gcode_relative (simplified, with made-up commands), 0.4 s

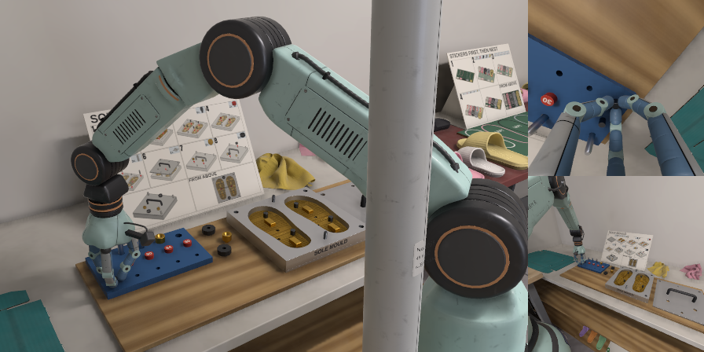R 508 296 43, 1 1 -100, 0 100 1, 9, tips 0 -12 147, 11 6 147, -11 6 147. Base. Camera -297 527 657, 73 -53 -44, -58 -82 3

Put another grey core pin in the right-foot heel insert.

G91 G1 X0.0 Y-0.1 Z6.2 A0.0 B0.0 C0.0 S0.0
M100 (thumb) 0.0 5.4 -3.1
M100 (index) -6.8 -3.4 -4.4
M100 (middle) 6.8 -3.8 -4.5
